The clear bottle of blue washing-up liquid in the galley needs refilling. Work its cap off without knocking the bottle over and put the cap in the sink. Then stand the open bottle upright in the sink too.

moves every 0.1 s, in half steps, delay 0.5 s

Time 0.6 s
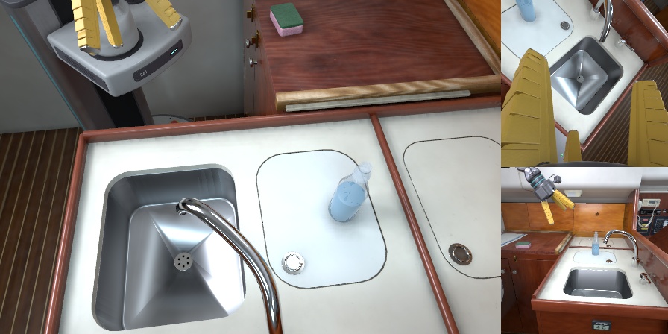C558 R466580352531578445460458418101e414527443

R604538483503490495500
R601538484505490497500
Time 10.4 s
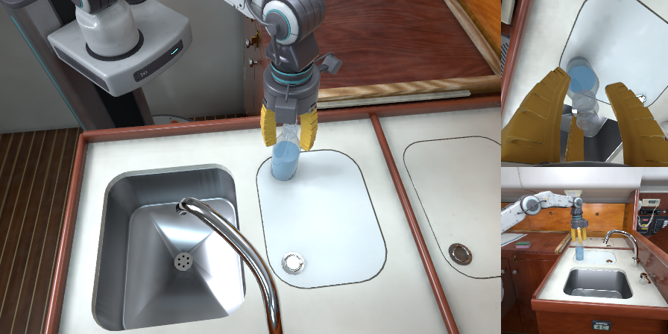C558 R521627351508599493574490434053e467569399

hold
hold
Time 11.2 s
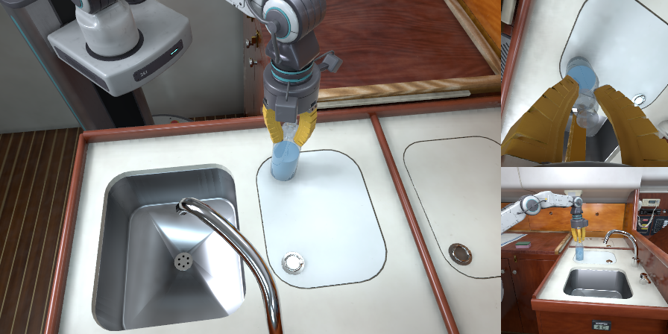C558 R521627351508599493574490434024e467569399

R500520498
R500526498500500500500
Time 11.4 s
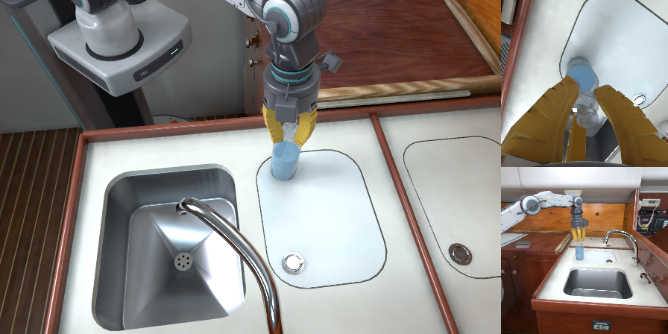C558 R521627351508599493574490434023e467569399

R500532498500500500500
R501532496496500497500
R501528496493500493500
R503524496492500490500
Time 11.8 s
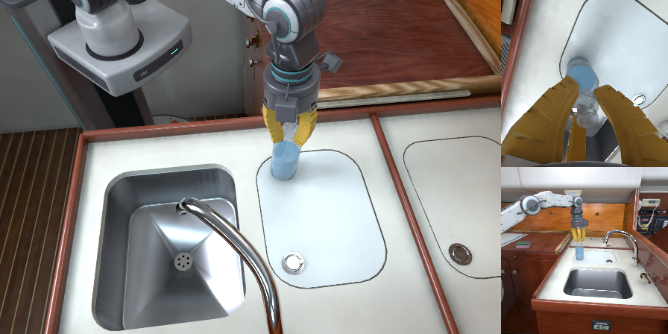C558 R521627351508599493574490434023e467569399

R503522495492500490500
R503520495492500490500
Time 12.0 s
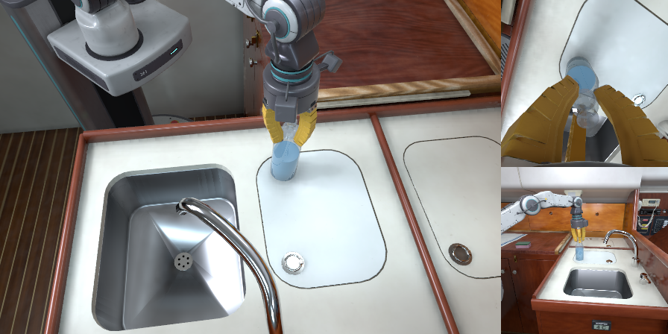C558 R521627351508599493574489434024e467569399

R503518495492500490500
R503516495490500490500
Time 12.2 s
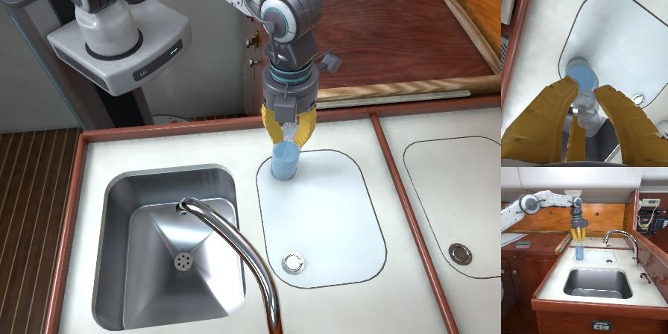C558 R521627351510599491574487434025e466567399

R504514493490500488500
R504512493488500487500
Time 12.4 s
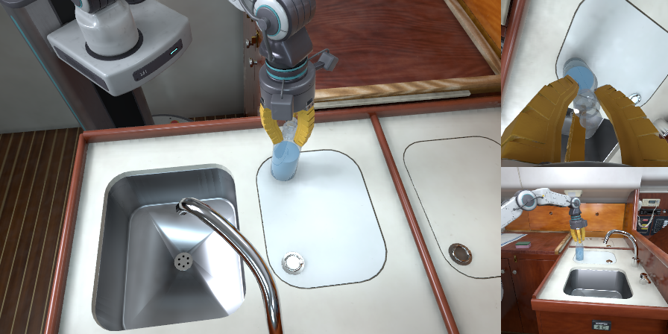C558 R521627351513598488574482435025e464563401

R503514495490500490500
R503514496493500493500
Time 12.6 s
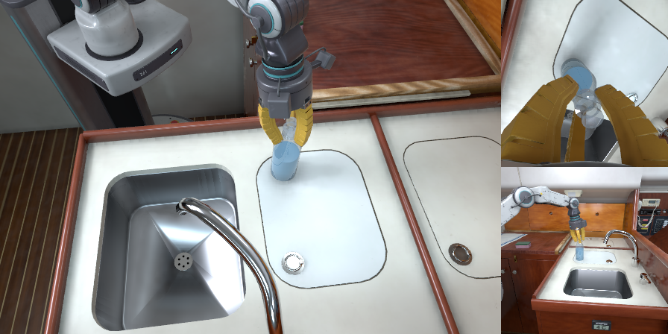C558 R521627351517598485573478435027e462560403

hold
hold
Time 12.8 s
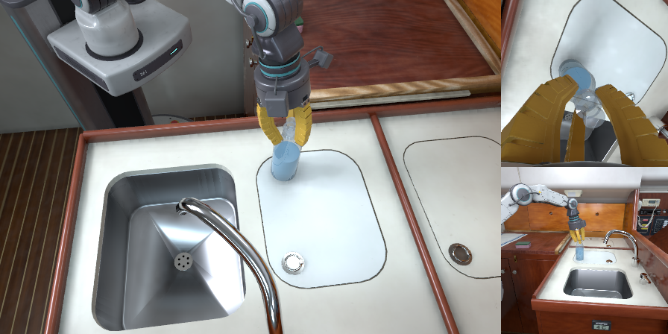C558 R521627351520596482572473436028e461557404

R503514496500500500522
hold
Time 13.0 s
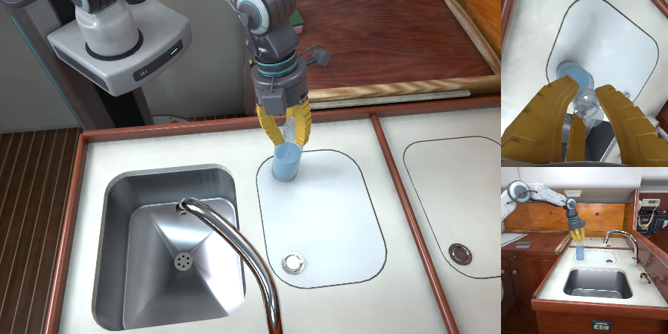C558 R522627350525594478571467437026e458554406

hold
hold
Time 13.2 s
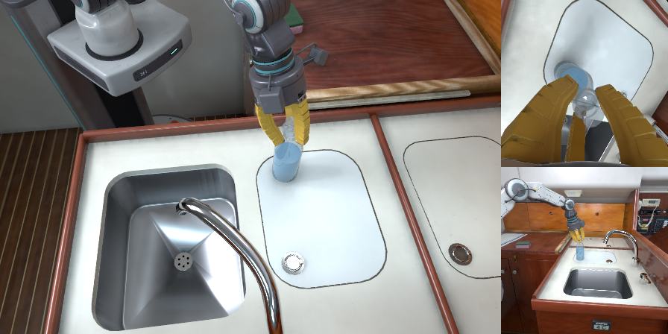C558 R522627350526594477570465438026e458553407

hold
hold
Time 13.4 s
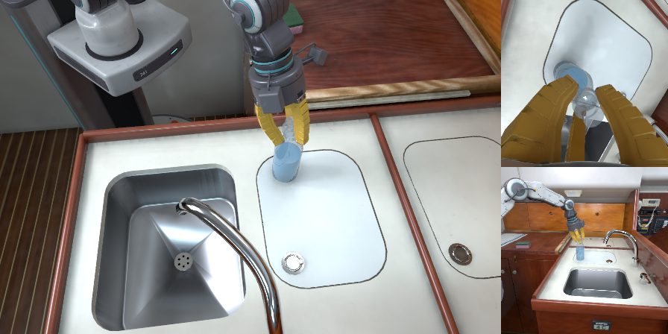C558 R522627350527593476570464438026e458553407

R498496500
R493480503498500498500
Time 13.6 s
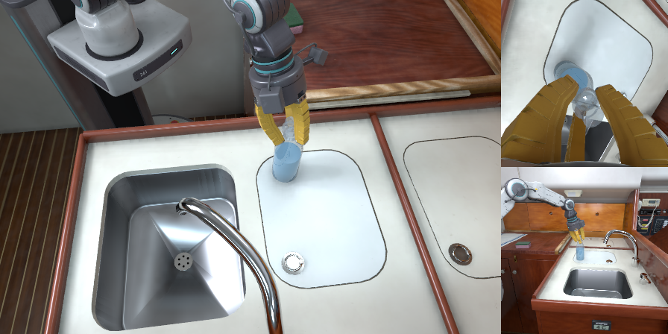C558 R522627350526594477570465438027e458553407

R491464506498500498495
R493454507495500495500
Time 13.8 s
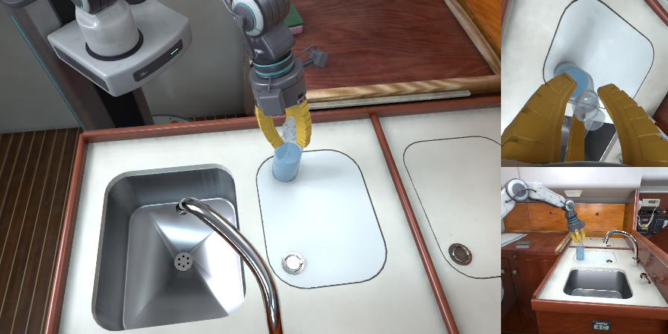C558 R522628350526594477570465438038e458554406

R495458503493500493500
R498474502
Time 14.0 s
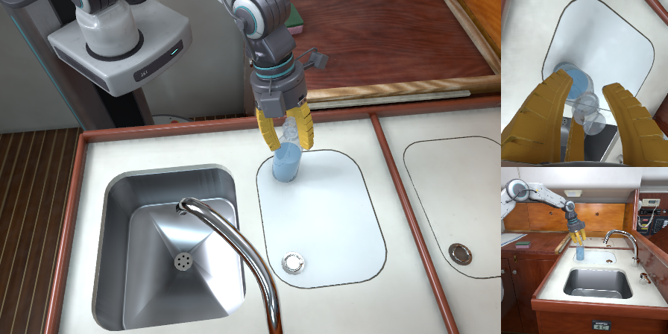C558 R522628350526594476570465438046e458553406

hold
hold
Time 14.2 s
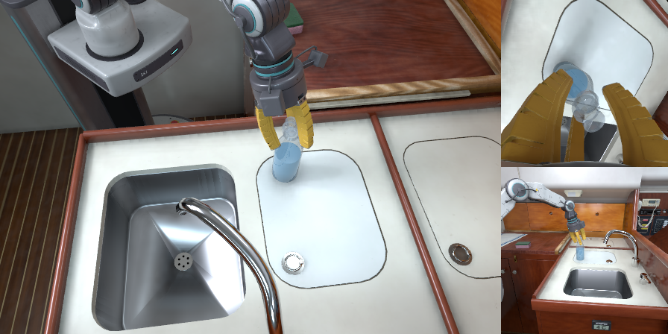C558 R522626350527593476570464438046e456551408

R498500498500500500460
R498500498500500500460
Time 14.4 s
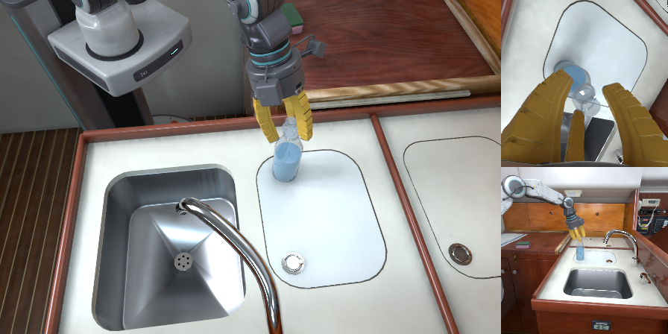C558 R521622351529592475569462439046e455550409

R498500500500500500461
hold
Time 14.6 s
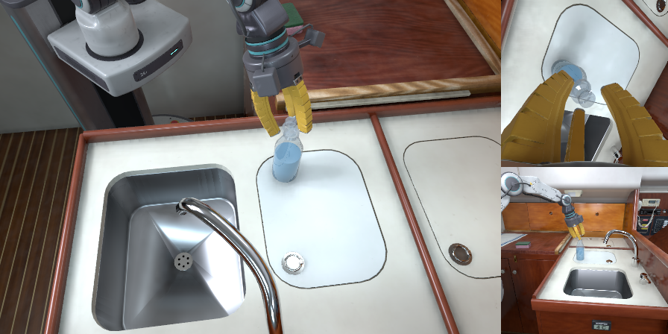C558 R521619351530591473568459439043e454548410

hold
hold
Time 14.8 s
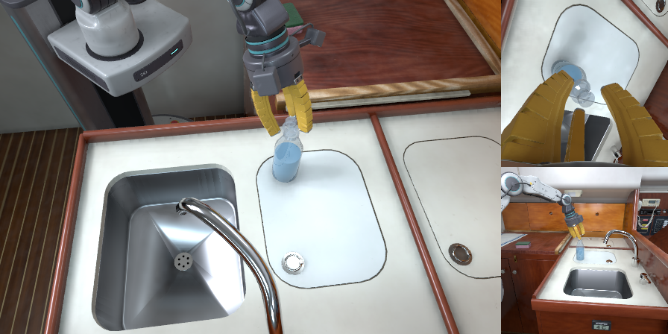C558 R521619351530591473568459439043e454548410

R500498498
R500486498
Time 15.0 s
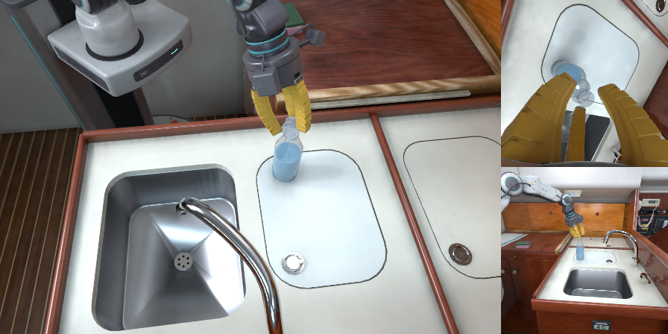C558 R521619351530591473568459439027e454548410

R498474498
R498478500
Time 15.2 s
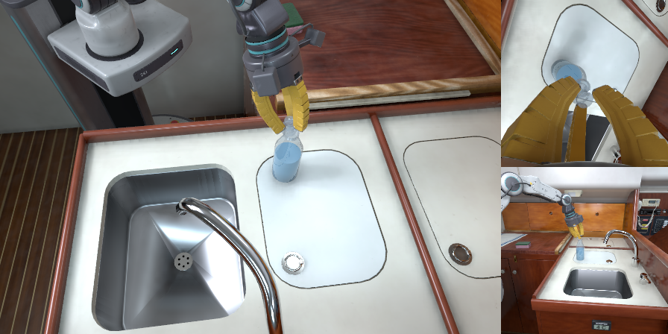C558 R521619351530591473568459439020e454548410

hold
hold
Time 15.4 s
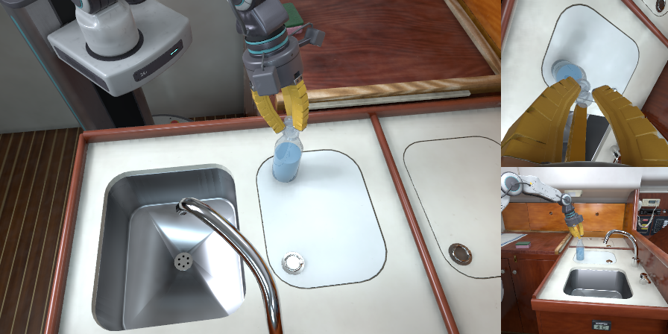C558 R521618351530591473568459439019e454548410

hold
hold
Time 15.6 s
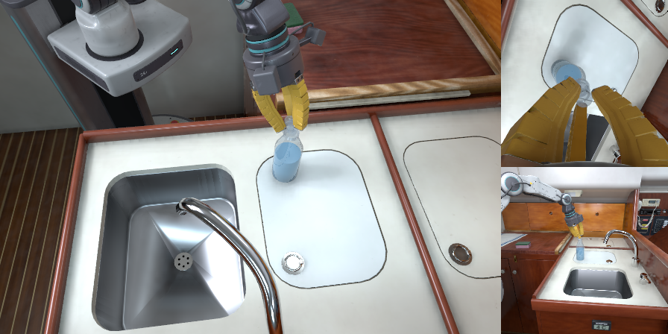C558 R521617351530591473568459439018e454548410

hold
R487478493496502497500
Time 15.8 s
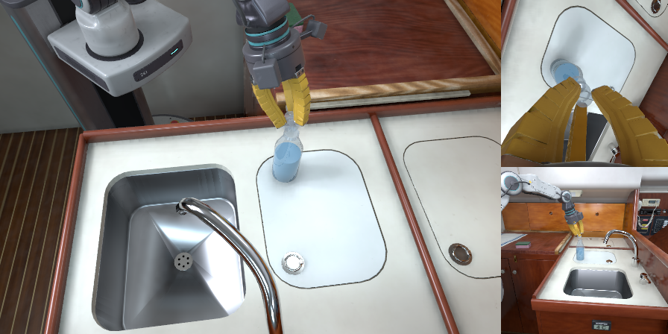C558 R521615351530591473568459439017e453547411

R475464485493506493500
R453490470487512485500
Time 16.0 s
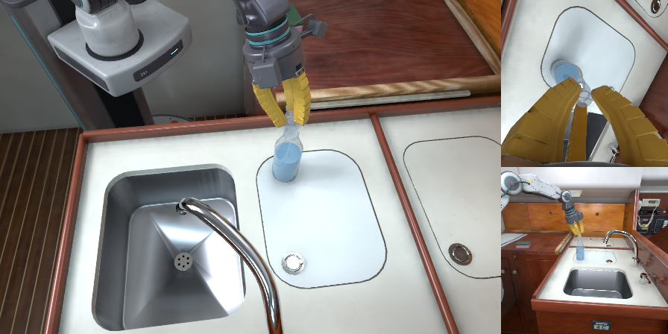C558 R521615351530591473568459439017e453547411

R435534458482514480500
R426558454479516481500
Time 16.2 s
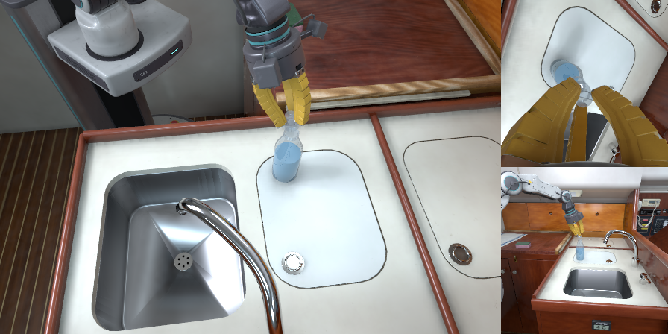C558 R521615351530591473568459439017e453547411

R422562453481516484500
R424566452484518487500
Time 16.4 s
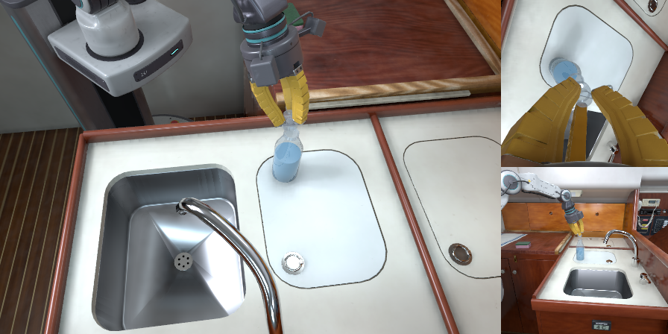C558 R519612350532590471567457439017e452546411

R424568452488518491500
R424570454493518494500
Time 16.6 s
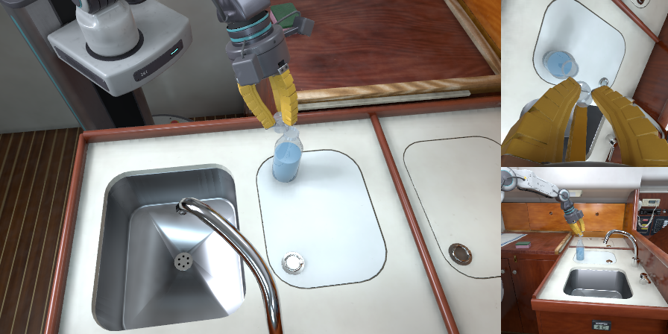C558 R512614345537585462559447439017e446542413

R426570454495516497500
R428572454498516500500
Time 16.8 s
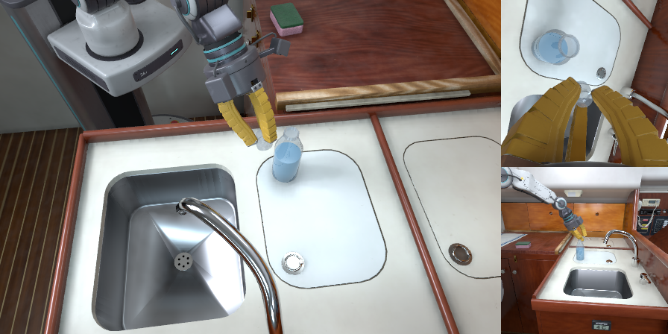C558 R506619342539581456554441439017e444541413

R427572456504516503500
R427574456507516504500
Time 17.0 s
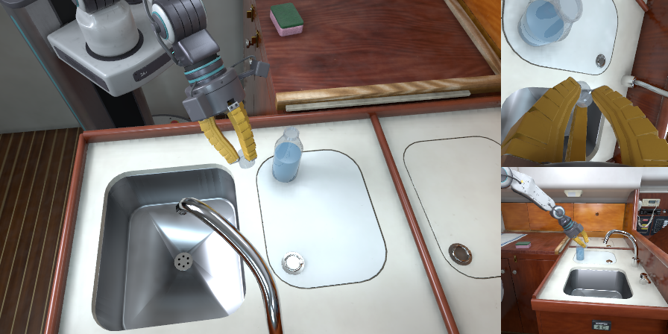C558 R499627337539577449547436439017e441541411

R429574457509516504500
R431576457513516507500
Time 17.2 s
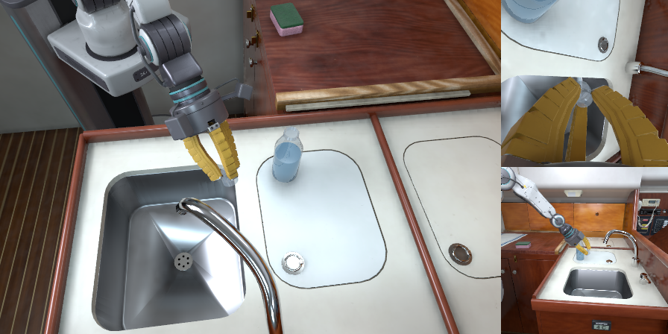C558 R491634332537575445541434438017e441543407

R431576459517516508500
R435578460519514508500
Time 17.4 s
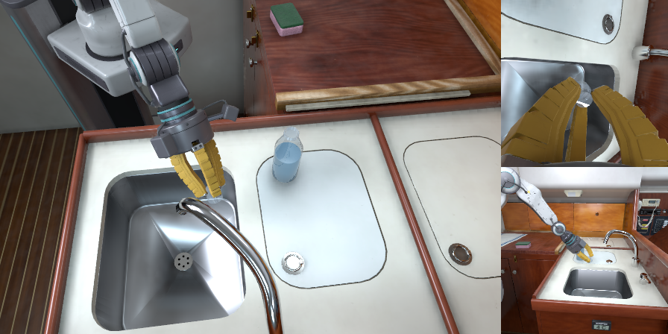C558 R483642327534575443538434435017e440546401

R443578462519514508500
R454580466517510506500
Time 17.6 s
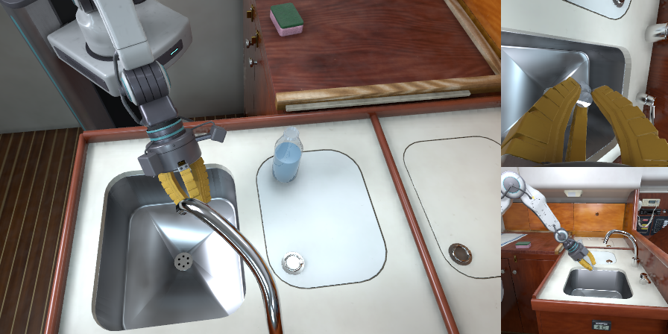C558 R476650323529577443535436431017e439550396

R465582470513508505500
R479582473511506504500
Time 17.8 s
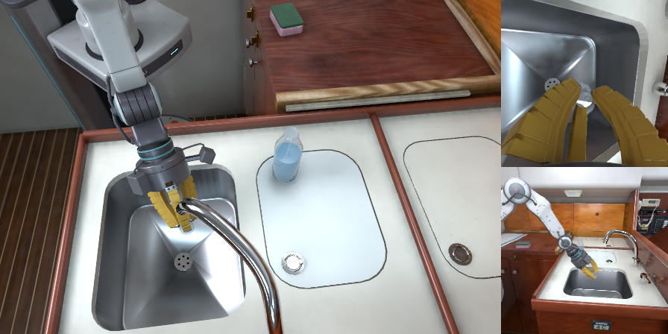C558 R469659318524581446532441426017e438555390

R492580478508502502500
R499566484504500501500
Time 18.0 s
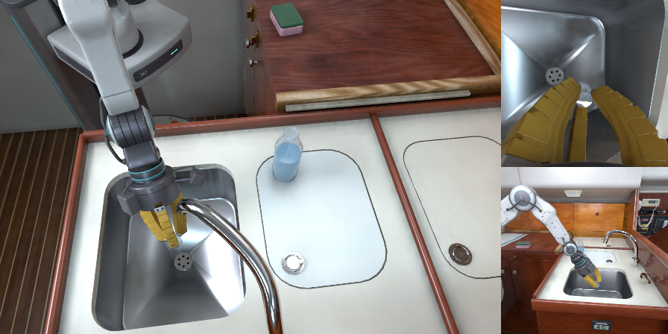C558 R463667314519585451530448420017e437562384

R502550490502500500500
R503534496502500500500
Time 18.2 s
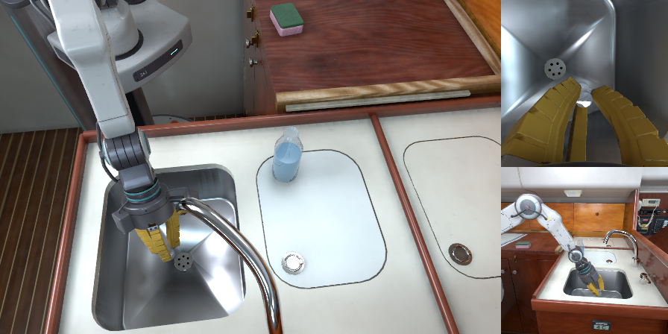C558 R458676310515589456528454416017e436569378

R502526500500500500527
hold
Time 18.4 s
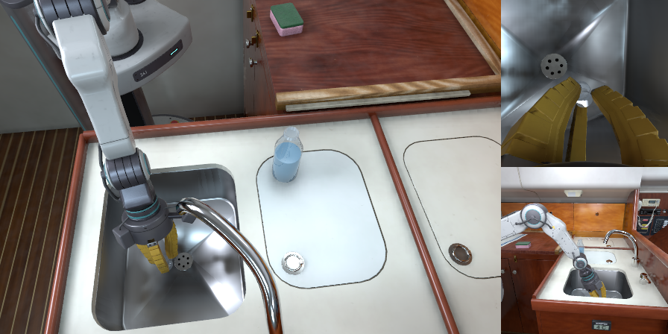C558 R457685307513591460527458414017e436577374

R500506502
hold
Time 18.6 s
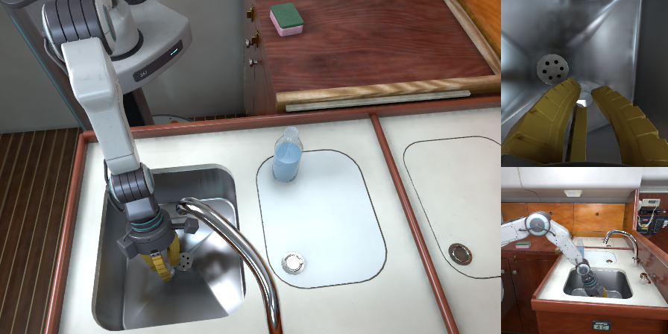C558 R457692305512591461527459413017e436585371

hold
hold
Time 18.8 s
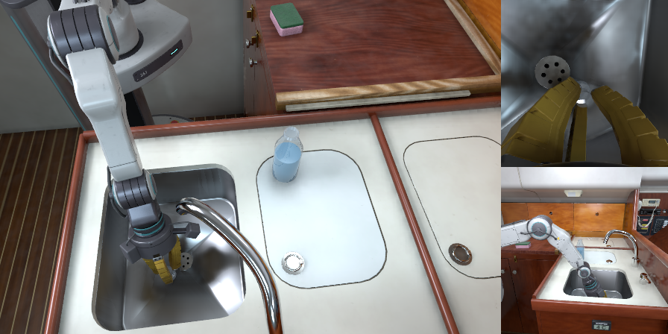C558 R457696305512592462527460413017e436589370

hold
hold
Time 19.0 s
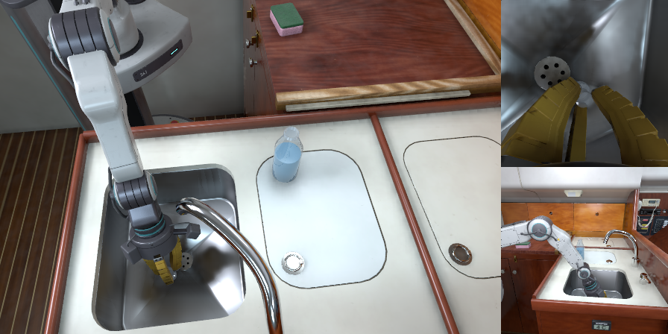C558 R457696305512591461527459413018e437590369

hold
hold
